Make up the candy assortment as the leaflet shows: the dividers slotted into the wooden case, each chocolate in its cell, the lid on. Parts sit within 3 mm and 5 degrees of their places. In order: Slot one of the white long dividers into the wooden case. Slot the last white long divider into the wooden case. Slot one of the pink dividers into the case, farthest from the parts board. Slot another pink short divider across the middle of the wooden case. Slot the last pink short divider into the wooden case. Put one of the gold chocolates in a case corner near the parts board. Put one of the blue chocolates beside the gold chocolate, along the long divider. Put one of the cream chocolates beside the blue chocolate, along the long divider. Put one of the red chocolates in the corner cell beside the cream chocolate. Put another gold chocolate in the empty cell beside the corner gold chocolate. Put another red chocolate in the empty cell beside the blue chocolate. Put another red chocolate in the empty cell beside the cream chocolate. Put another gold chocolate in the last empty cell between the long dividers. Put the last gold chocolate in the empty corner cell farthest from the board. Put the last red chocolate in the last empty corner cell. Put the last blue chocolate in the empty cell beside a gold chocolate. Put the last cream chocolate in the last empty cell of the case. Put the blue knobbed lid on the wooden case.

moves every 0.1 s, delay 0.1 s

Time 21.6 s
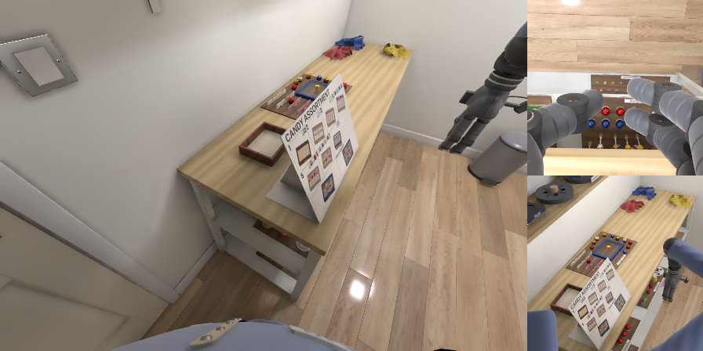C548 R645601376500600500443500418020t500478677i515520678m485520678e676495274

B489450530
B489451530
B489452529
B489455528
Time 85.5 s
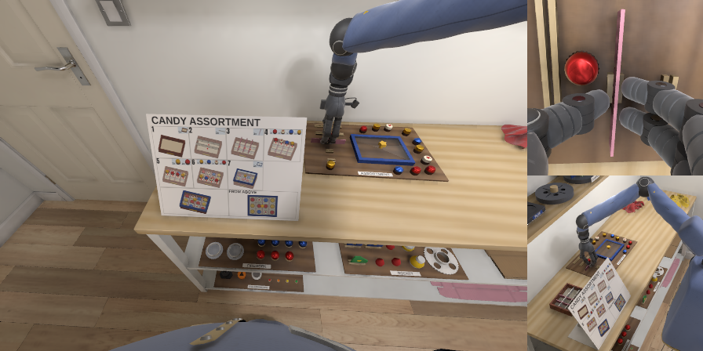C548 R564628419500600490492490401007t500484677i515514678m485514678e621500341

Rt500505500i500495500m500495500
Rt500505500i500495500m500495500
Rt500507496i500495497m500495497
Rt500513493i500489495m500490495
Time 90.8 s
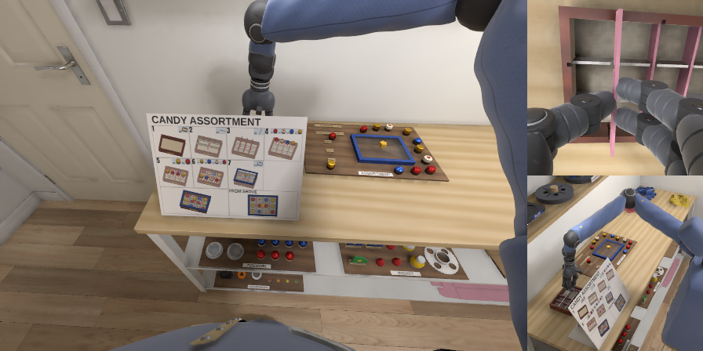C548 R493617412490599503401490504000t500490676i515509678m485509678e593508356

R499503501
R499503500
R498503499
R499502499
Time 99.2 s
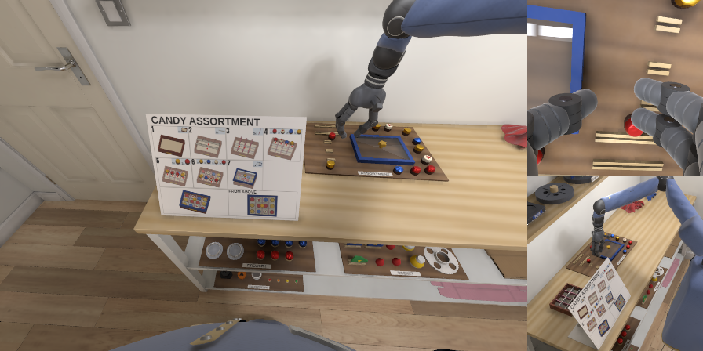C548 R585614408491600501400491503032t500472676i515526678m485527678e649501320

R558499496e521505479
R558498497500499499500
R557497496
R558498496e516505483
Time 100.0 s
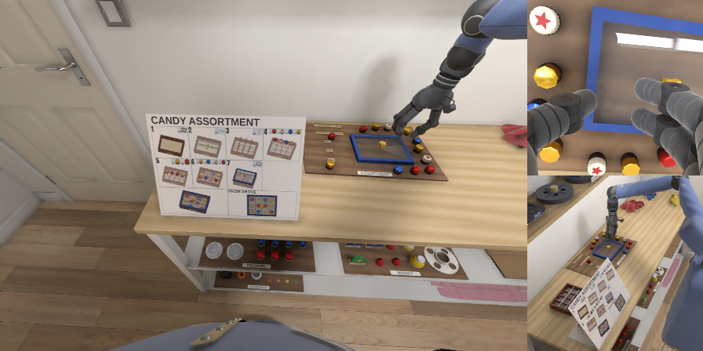C548 R636613406491600501400491502032t500472676i515526678m485527678e666504301

R539506497500499499500
R526510497
R514510498
R505508499
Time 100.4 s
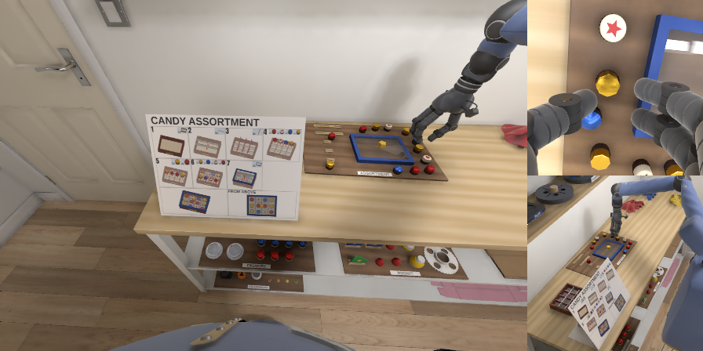C548 R652617405492600500400492501032t500472676i515526678m485527678e670508298

R501505499
R500502499
hold
hold
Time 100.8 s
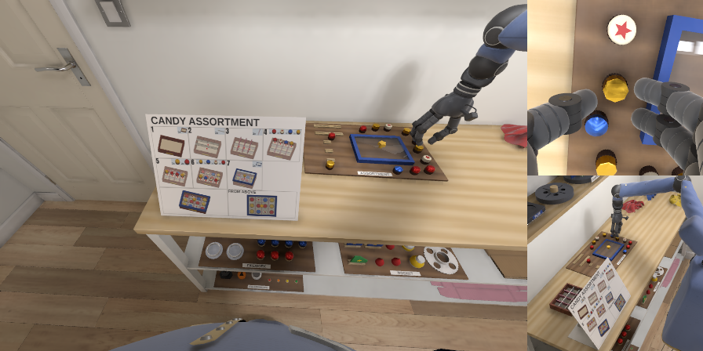C548 R653620405492600500400492501032t500472676i515526678m485527678e670510298

R498498500
hold
hold
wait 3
R499503499
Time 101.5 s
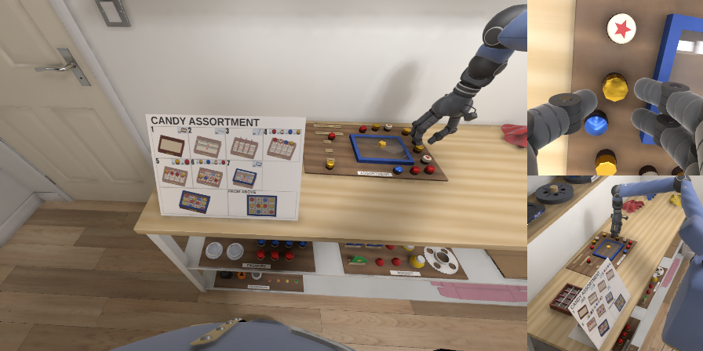C548 R653620405492600500400492501032t500472676i515526678m485527678e670510298

R499509498
R499512498
R499512498
R499510498
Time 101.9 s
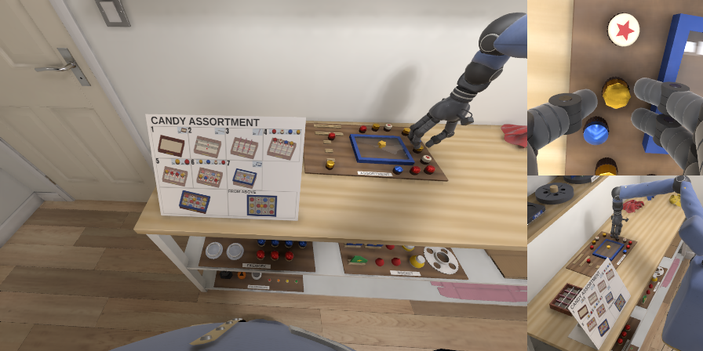C548 R653625405492600500400492501032t500472676i515526678m485527678e671512298

R499507499
R499503500
hold
hold
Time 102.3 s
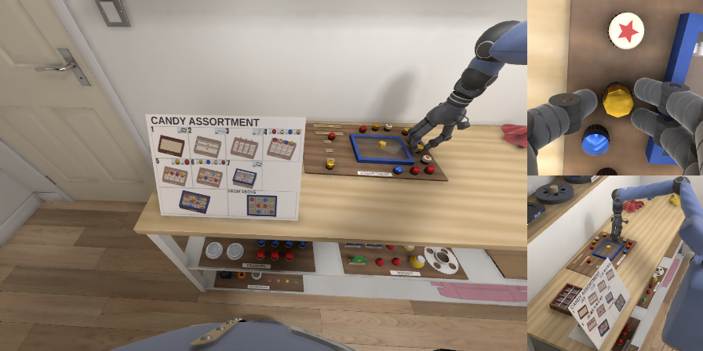C548 R653628404492600500400492501032t500472676i515526678m485527678e671514298

R499498499
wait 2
Rt500505500i500496500m500496500
hold
Ri500496500m500496500
Rt500504500i500496500m500496500
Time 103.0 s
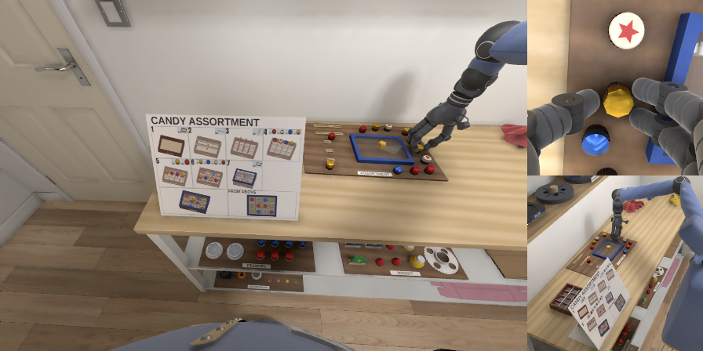C548 R653628404492600500400492501026t500475676i515524678m485524678e671514298

Rt500504500i500496500m500496500
Rt500504500i500496500m500496500
Rt500499500i500501500m500496500
Rt500501500i500499500m500501500
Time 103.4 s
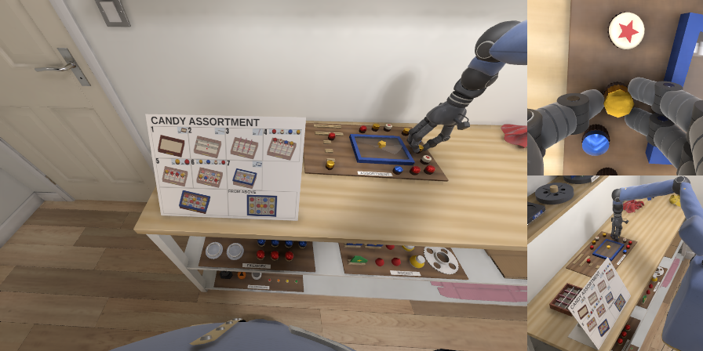C548 R653628404492600500400492501019t500479677i515521678m485520678e671514298

Rt500504498i500497499m500498499
Rt500508497i500494498m500497498
R499494499t500507498m500496499
R499485499e497494501
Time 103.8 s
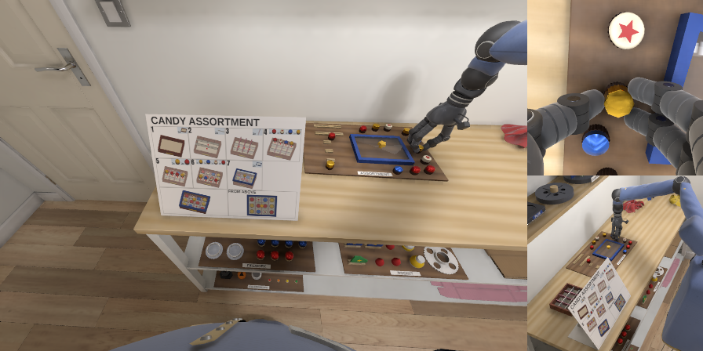C548 R653628404492600500400492501018t500479676i515521678m485520678e671514298

R495475499500496500500e495488501
R488466500500489500500m500496499e492485504
R475468502500481500500e486481511
R457477504499473500500
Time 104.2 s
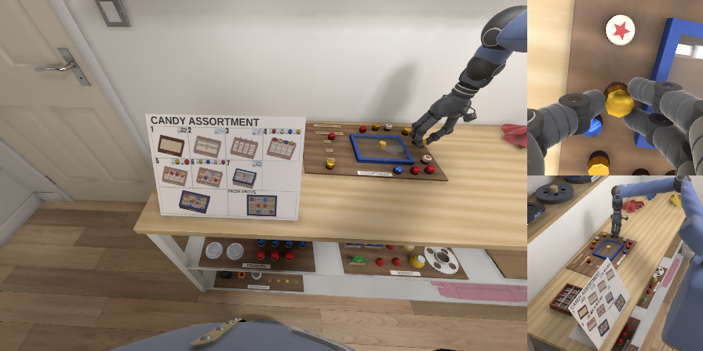C548 R651618405492600500401492493017t500480676i515521678m485519678e670508298

R444486506499468500500t500507497i500494498m500495498
R440494506500468500500i500493498
R440498505500468500500t500508497e473488527
R440499505500467500500e469487529
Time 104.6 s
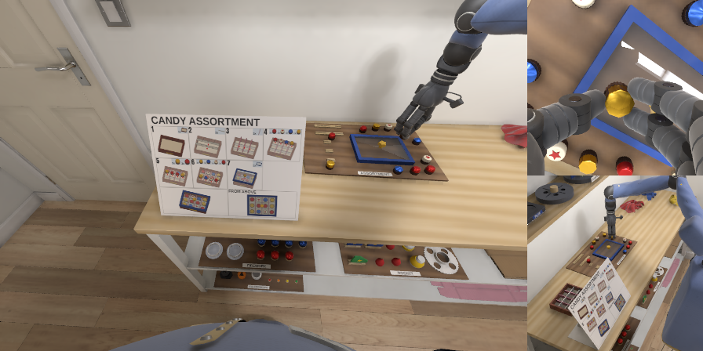C548 R630612407493600497413493451017t500480676i515521678m485519677e661501306

R439498506500467500500e468489529
R439499505499468501500e467490529
R439499505499468501500e465490529
R439499505500468501500e463491528
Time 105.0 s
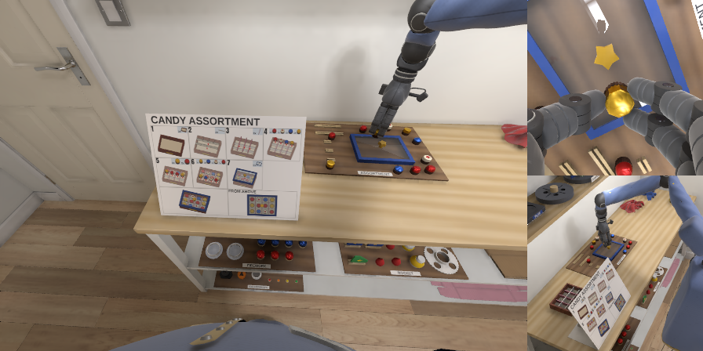C548 R604612410497600493447492415016t500481676i515520678m485519677e647494318

R439498506500468501500e461491526
R440498506500468500500e459491526
R439498505500468500500e458492525
R439499505500468501500e456492523
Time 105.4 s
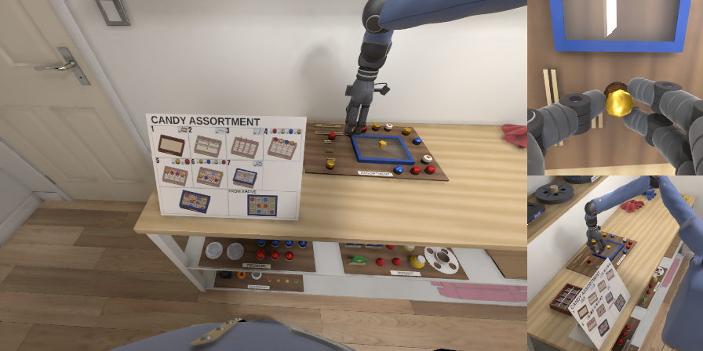C548 R578612413501600492493492401016t500481676i515520678m485519677e629489330

R440499505500468501500e457496522
R440498505501468501500e463506523
R440499505501468501500e461506522
R440499505500468501500
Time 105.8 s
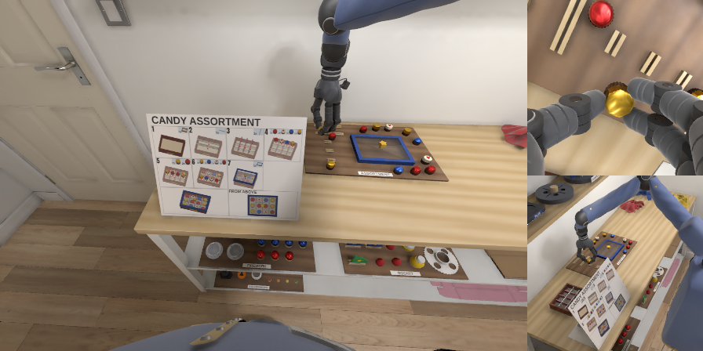C548 R552613415504600493541492409016t500481676i515520678m485519677e611486339

R439498505500468500500
R438498505500467500500
R440499505501468501500
R440499505501468501500e448496508
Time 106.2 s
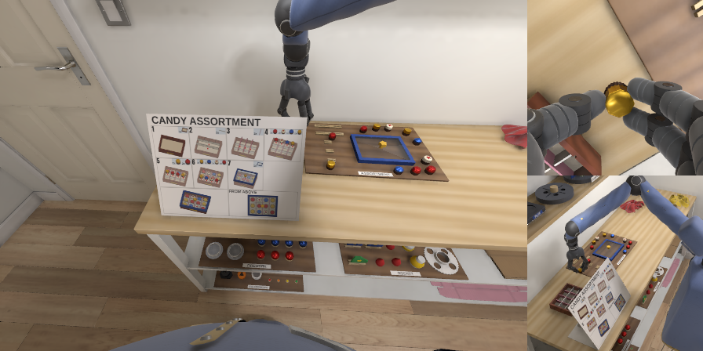C548 R526613418507600495580491440016t500481676i515520678m485519677e589484346

R446500505500471501500e449497506
R452503504500475501500
R466507503501480500500
R479511501501485500500
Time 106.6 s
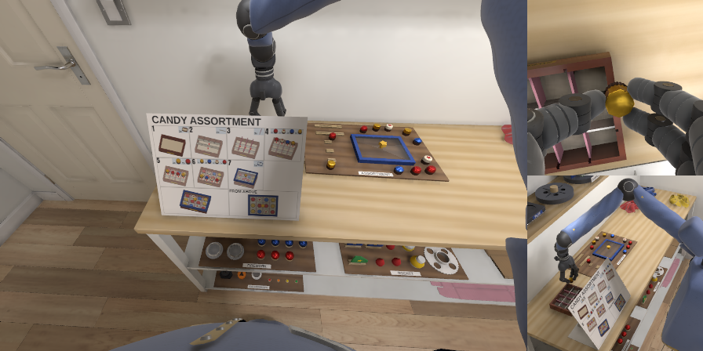C548 R503613421508600498598492480016t500481676i515520678m485519677e567482349

R489511500500491501500
R495508499500495501500
R499503499501497501500
R499500499
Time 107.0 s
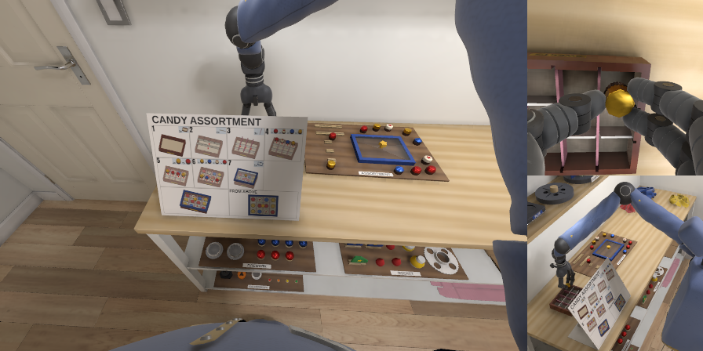C548 R497618421508600500600492496016t500481676i515520678m485519677e562484350

hold
hold
hold
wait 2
R500499499
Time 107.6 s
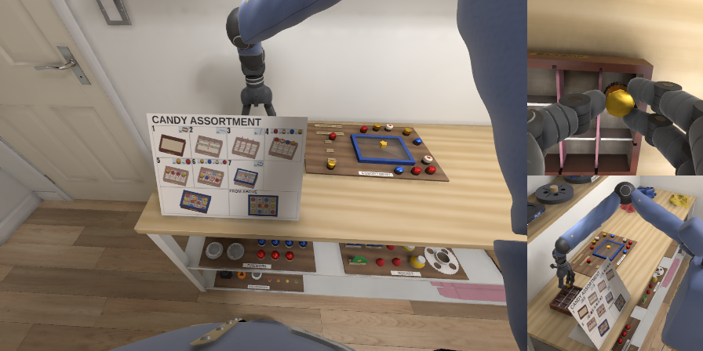C548 R496619421508600501600492497016t500481676i515520678m485519677e562484350

hold
hold
R499499498
hold
R499499499500501499500
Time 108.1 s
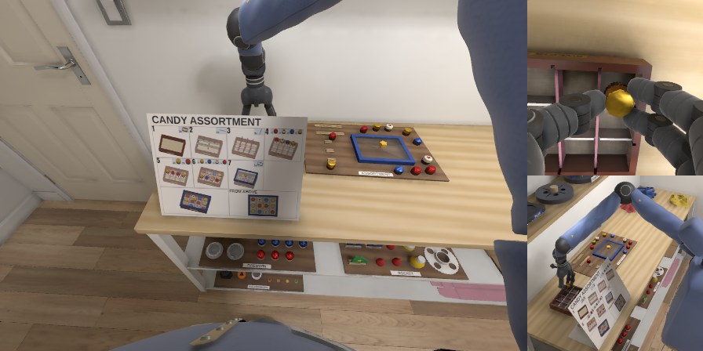C548 R497619421508600501600493497016t500481676i515520678m485519677e563484350

R499502499500503499500
R498504498500505499500
R498505499500504500500
R499505499500502500500
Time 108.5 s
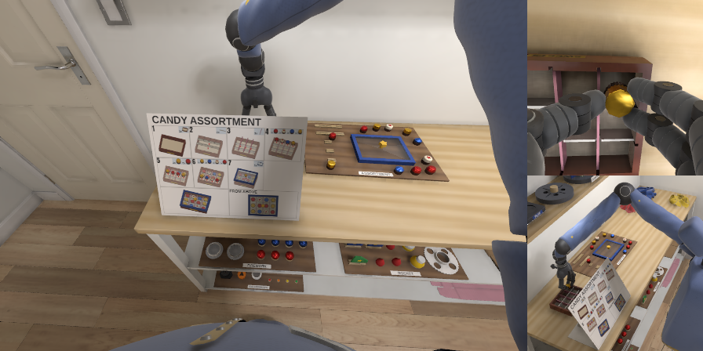C548 R497620421509600500599491493016t500481676i515520678m485519677e562485351

R499503499
R499500499
R499499499
hold
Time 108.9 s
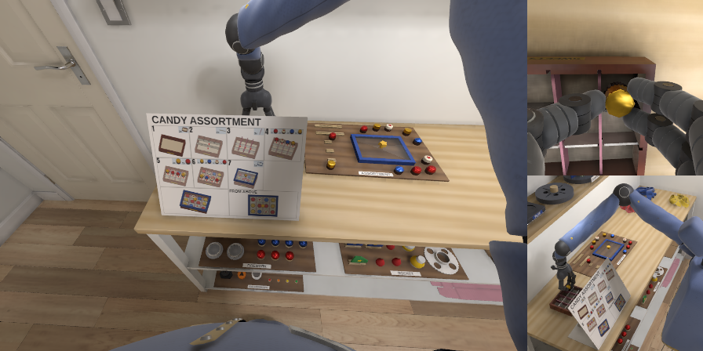C548 R496622421508600500599492491016t500481676i515520678m485519677e562487352

hold
Rt500503499i500496499m500497499
Rt500499500i500499500m500499500
Rt500499500i500502500m500502500
Rt500498500i500503500m500503500
hold
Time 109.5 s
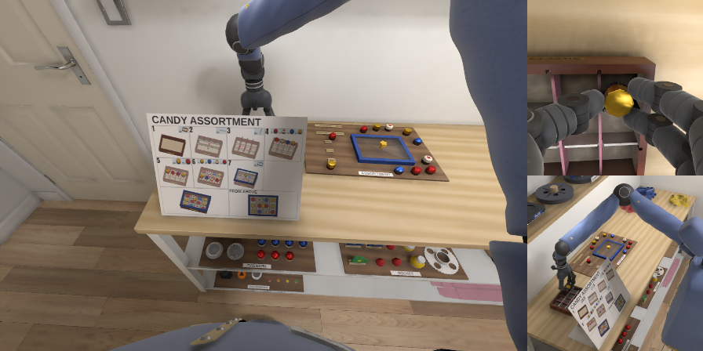C548 R496622421508600500599492491019t500479676i515521678m485519678e562487352

hold
Rt500499500i500499500
Rt500499500i500499500m500501500
Rt500499500
Rt500499500
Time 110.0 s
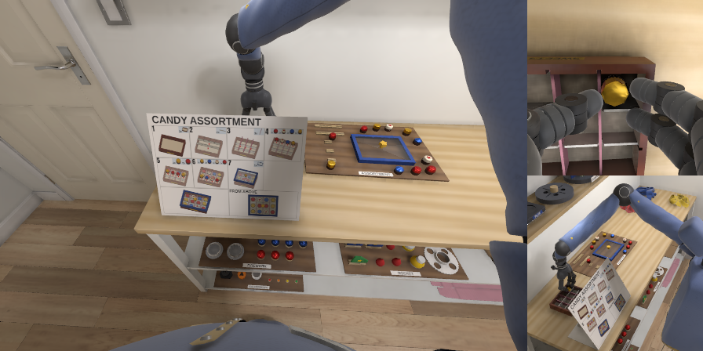C548 R496622421508600500599492491023t500476676i515522678m485522678e562487352

Rt500499500
Rt500495500i500505500m500505500
R499498499
R500496498500502498500i500504500
R502494495499507494500
R503494493499510491500
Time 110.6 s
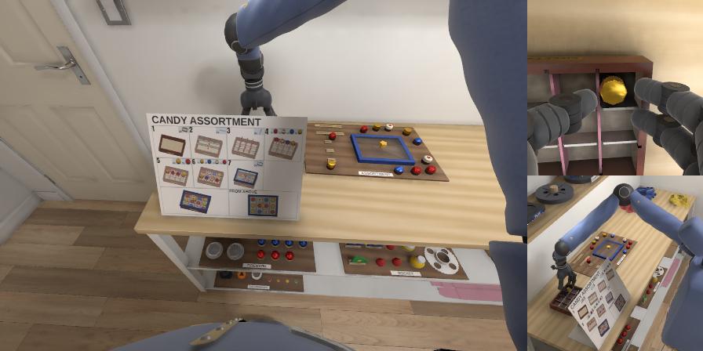C548 R497621420511599499599489489033t500472676i515527678m485527678e561486352

R503495492499511490500
R504498493499509492500
R502503496
R502505500
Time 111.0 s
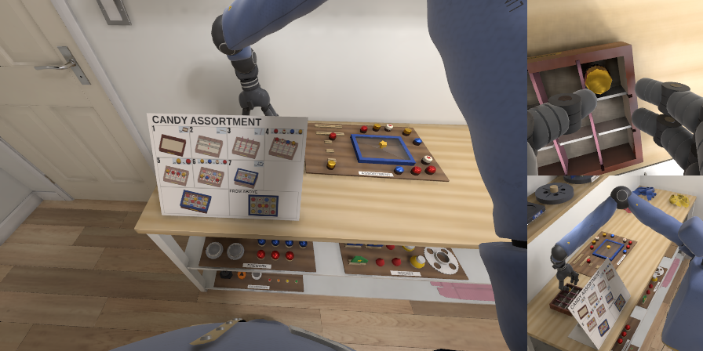C548 R499620418522598496594478475033t500472676i515527678m485527678e552486351

R504503501
R505500501
R505498500500500500500
R503498500
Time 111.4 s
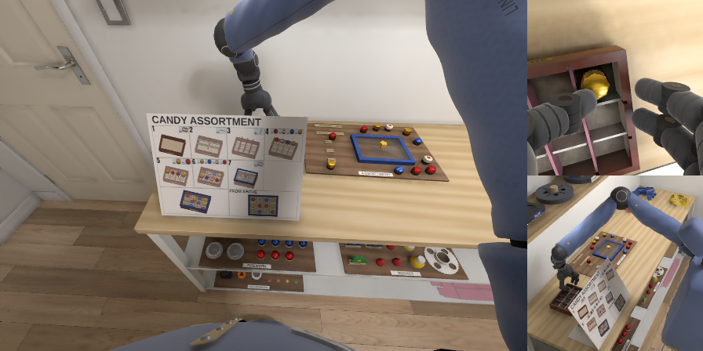C548 R501621418522597495594478475033t500472676i515527678m485527678e552487352

hold
R499496499
R497491498
R497490498
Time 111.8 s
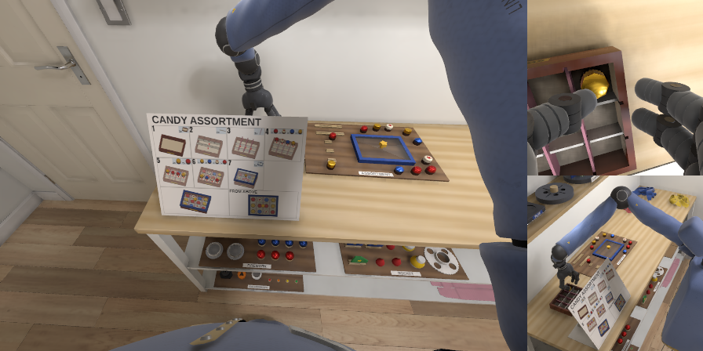C548 R502620418522598495594478475033t500472676i515527678m485527678e553486352

R498494499
hold
hold
hold
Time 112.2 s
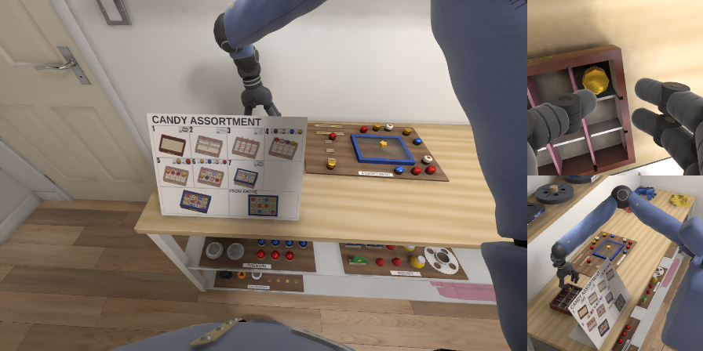C548 R501619418522598495594478475033t500472676i515527678m485527678e553485351

R504492499
R511485499
R524486499500500501500
R537491498
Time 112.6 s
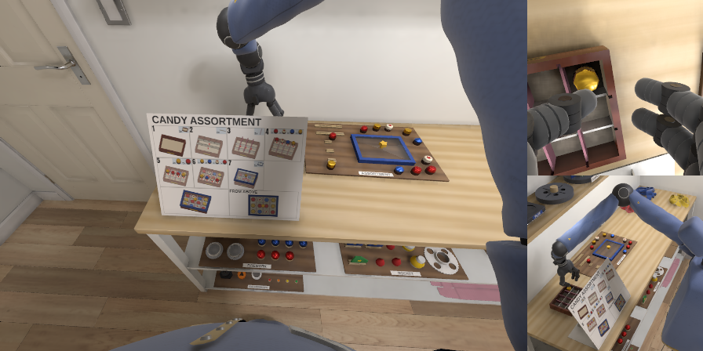C548 R505615418522598495594478475033t500472676i515527678m485527678e555483350

R549496499500500501500
R556498499500500502500e545494493
R560499499
R560498498501500501500
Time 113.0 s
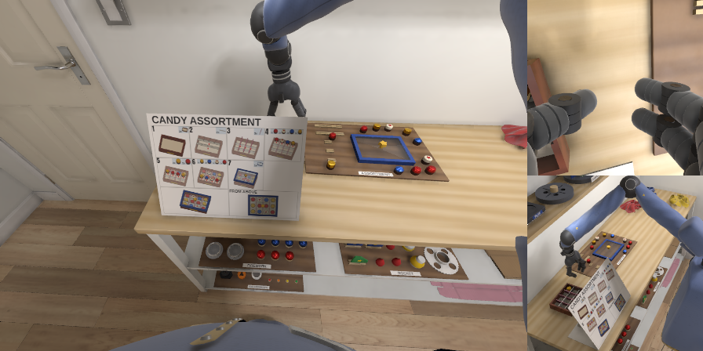C548 R527614418519598495595480475033t500472676i515527678m485527678e572479347

R559498499501500501500
R559498499500499501500
R560499499500499501500e540499487
R559498499500500501500e538499486
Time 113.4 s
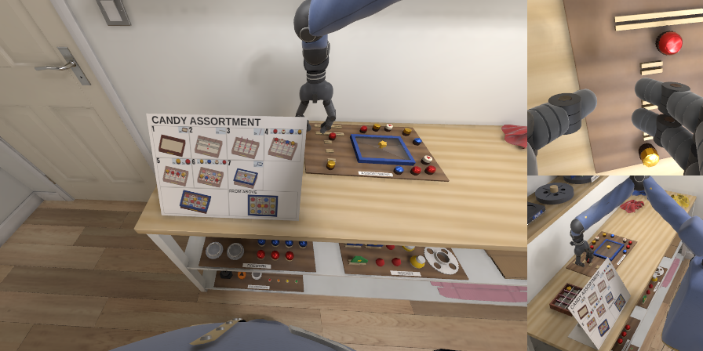C548 R554614418517599496596483476033t500472676i515527678m485527678e593477341

R558498499500500501500e541505487
R557499499501500501500e553521489
R558499499501500501500e564537489
R560499498500500501500e556533487
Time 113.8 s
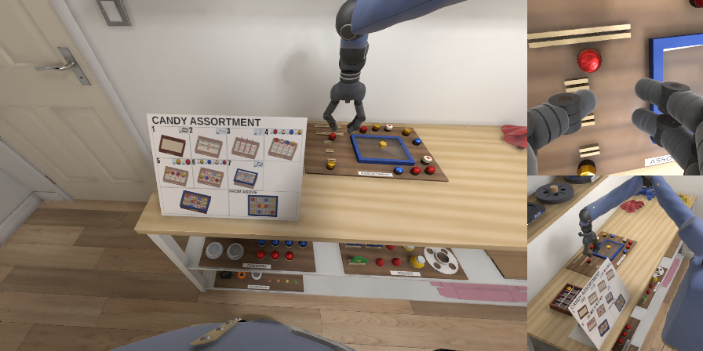C548 R580614418514599497596485476033t500472676i515527678m485527678e614480334

R561498499
R558496499500500501500
R557497499
R560498499501499501500e534520484
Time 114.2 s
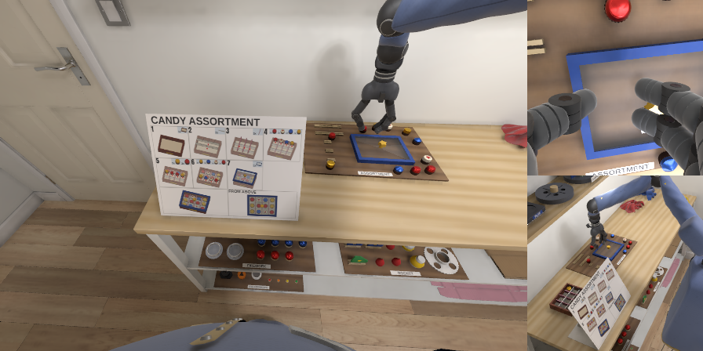C548 R606614417512599497596488476033t500472676i515527678m485527678e634488326

R561499499e534522484
R561499498501500501500e526514485
R558498499
R557498499500500500500
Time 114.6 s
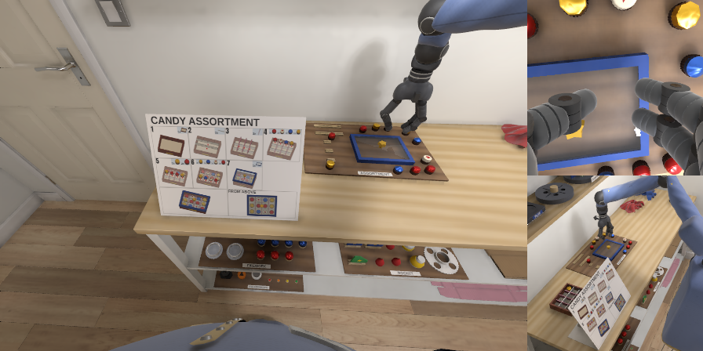C548 R632614417509600498597491477033t500472676i515527678m485527678e647494318

R551501499500500501500
R542505499
R528509499
R516511499e510521501
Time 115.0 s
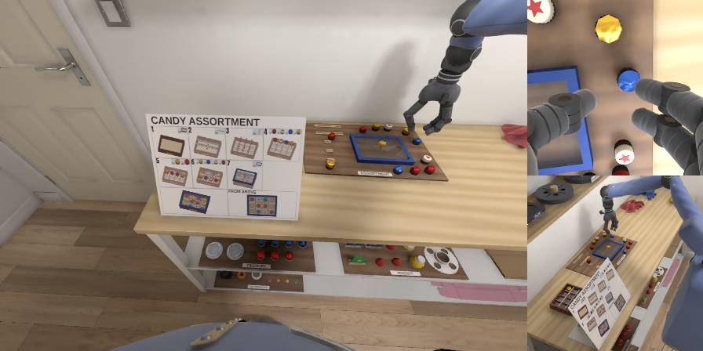C548 R653616417507600498597492477033t500472676i515527678m485527678e653498313

R507509499
R502506499501499500500
R499501499
hold
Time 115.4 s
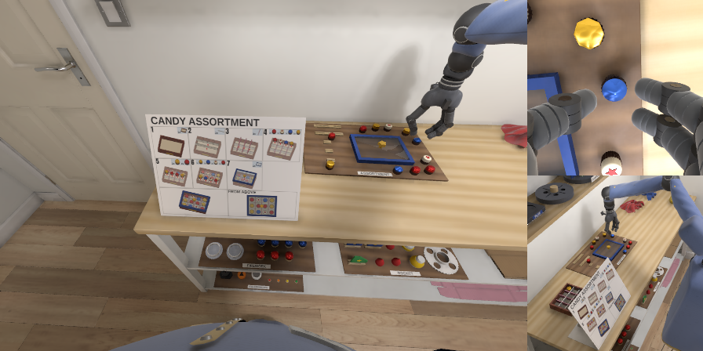C548 R657620417508600498597492478033t500472676i515527678m485527678e657503313

hold
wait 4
R498498499
hold
hold
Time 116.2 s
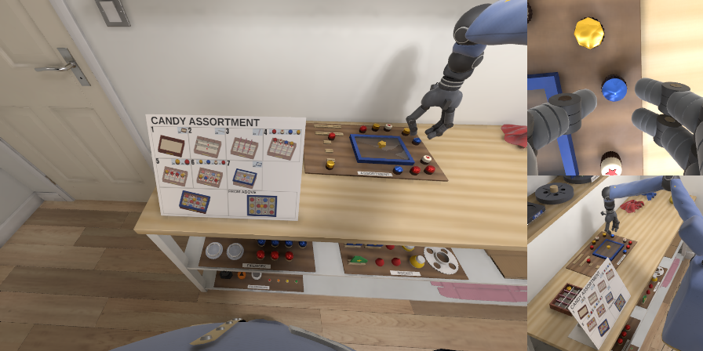C548 R657620417508600499597492478033t500472676i515527678m485527678e657503312

hold
R499503500
R499509500
R499512499
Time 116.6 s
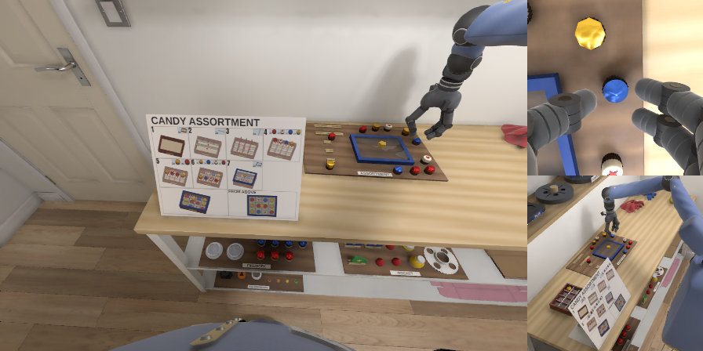C548 R656622417508600499597492478033t500472676i515527678m485527678e657504313

R499512499501500499500
R499510499
R498507499
R499502499
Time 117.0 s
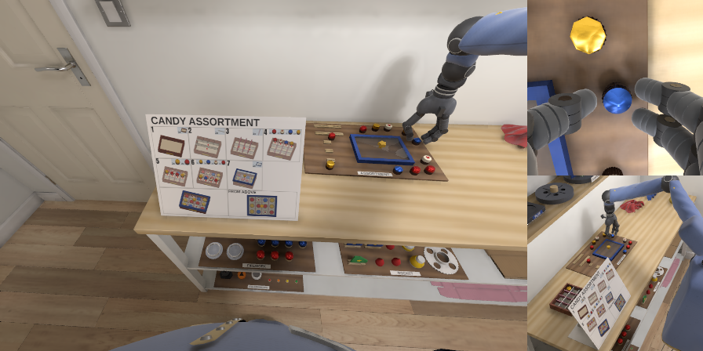C548 R656627417508600499597492478033t500472676i515527678m485527678e658507313

R499500499
hold
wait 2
Rt500505500i500495500m500496500
hold
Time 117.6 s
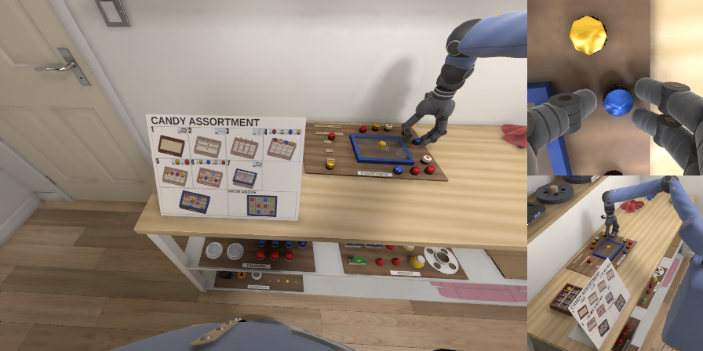C548 R656628417508600499597492478033t500472676i515527678m485527678e658507314

Rt500505500i500495500
Rt500505500i500495500m500496500
Rt500505500i500495500m500496500
Rt500505500i500495500
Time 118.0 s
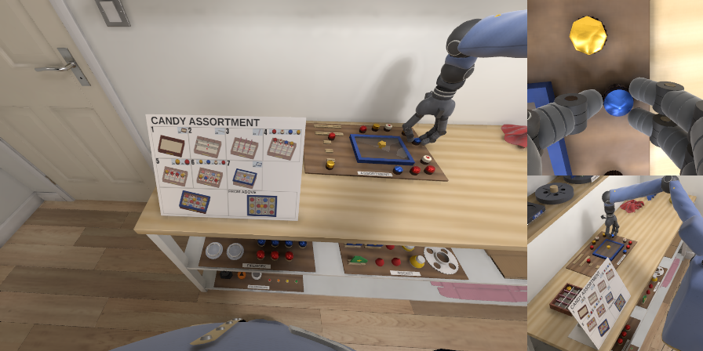C548 R656628417508600499597492478022t500478676i515522678m485523678e658507314

Rt500501499i500499499m500501500
Rt500503498i500497498m500498499
Rt500507497i500494497m500495498
Rt500509497i500493498m500494498
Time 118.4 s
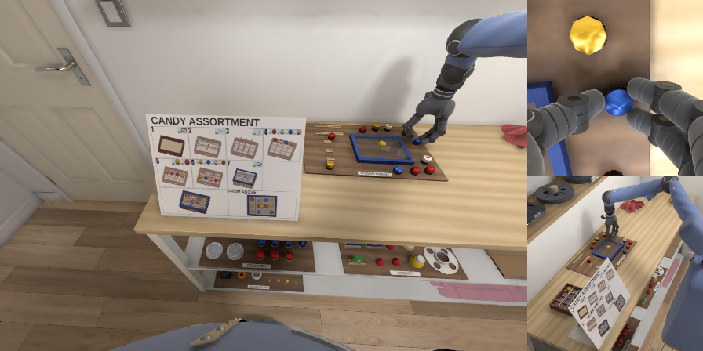C548 R656628417508600499597492478020t500479676i515520678m485522678e658507314

R499493499
R499485499
R495475499i500493498
R489467499
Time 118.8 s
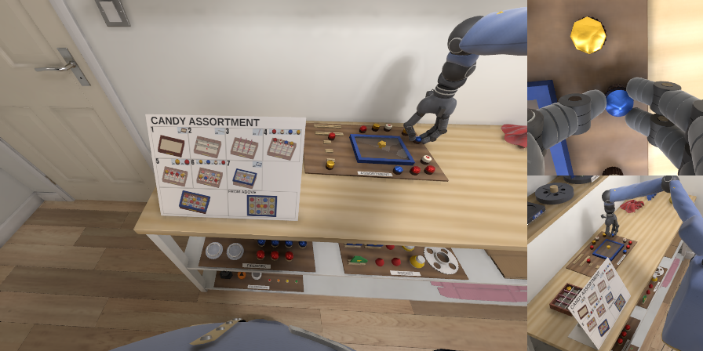C548 R656626417508600499597492478017t500481676i515520678m485521677e658506313

R475467500
R456476501
R444487501499500500500e482492515
R441494501e481494517
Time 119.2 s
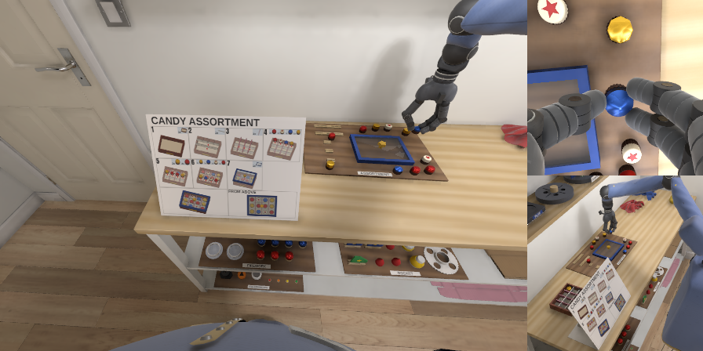C548 R645614417508600500597492478017t500481676i515520678m485521677e655500313

R439497501e481497518
R439499500
R440499500500499501500
R439498501
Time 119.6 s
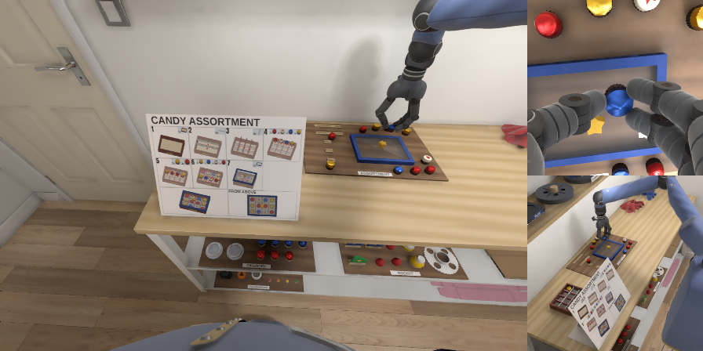C548 R620613418509600499597491477017t500481676i515519678m485521677e647496319

R439498501
R439499501e473499522
R440499500
R439498500500499500500
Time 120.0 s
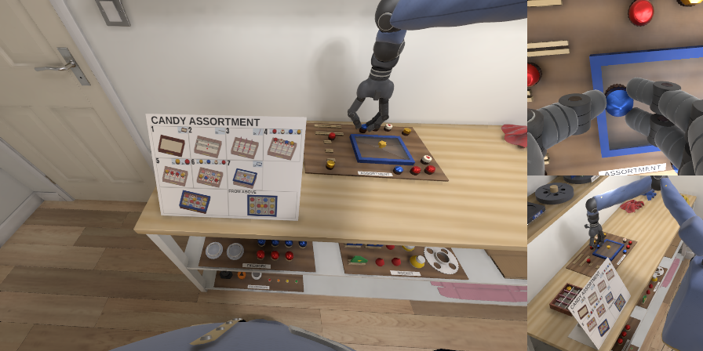C548 R594613419509600499597491478017t500481676i515519678m485521677e637495328

R440498501
R440498501
R441499501e466502521
R440499501500499501500e464501520
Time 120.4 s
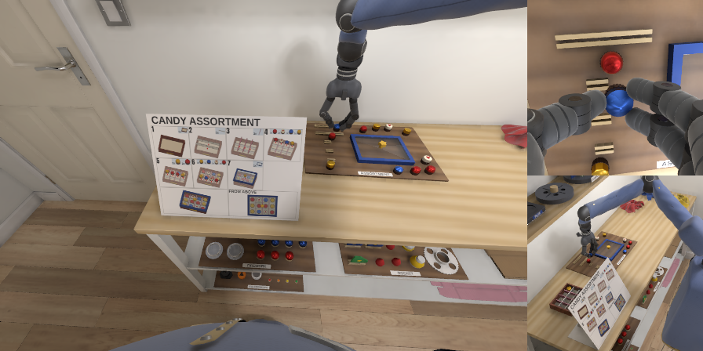C548 R567613420509600499597491479017t500481676i515519678m485521677e623495337

R440498500e460498519
R440498500e454491516
R439499501e453493515
R439498501e456501516
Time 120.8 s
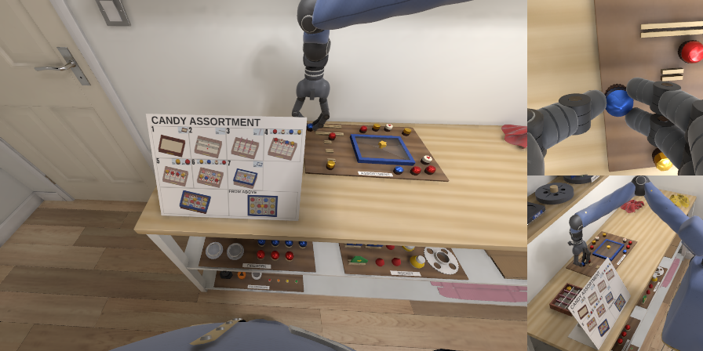C548 R541613420509600499598491480017t500481676i515519678m485521677e604492345

R440499501e457506516
R441499501500499501500e456506514
R440499500
R439498500
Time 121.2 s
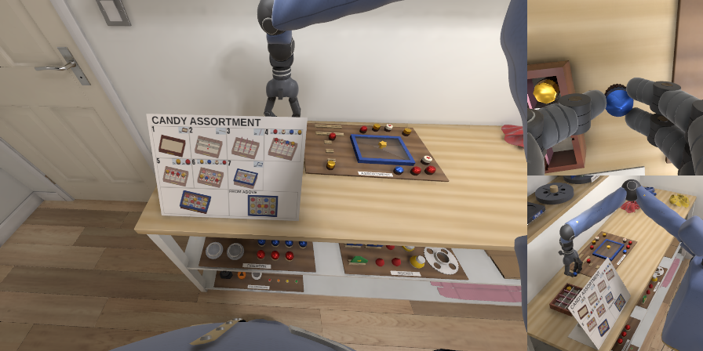C548 R515613421508600498598492481017t500481676i515519678m485521677e585492351

R444501500
R454504500
R465507500
R478510500
